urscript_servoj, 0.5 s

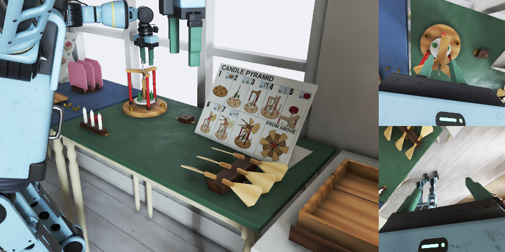R joints -1 126 36 118 -53 87 -137, 352 -320 456, 0 0 -100, 0 -100 0, 110. L joints 94 69 -80 73 86 -88 34, 484 563 224, 1 1 -100, 51 -86 0, 38. Torso joints 486. Base. Camera 117 -992 613, 32 86 -41, 94 -34 0
servoj([-0.0176, 2.1909, 0.6297, 2.0528, -0.9192, 1.5224, -2.3907]) # right
rq_move(0) # right
servoj([1.6322, 1.2071, -1.3965, 1.2789, 1.4988, -1.5277, 0.6010]) # left
rq_move(166) # left
set_torso([0.486])
set_base([0.000, 0.000, 0.0000])

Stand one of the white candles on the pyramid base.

servoj([-0.0150, 2.1901, 0.6299, 2.0555, -0.9188, 1.5231, -2.3887]) # right
servoj([1.6920, 1.2910, -1.3394, 1.4491, 1.5028, -1.6340, 0.5002]) # left
rq_move(178) # left
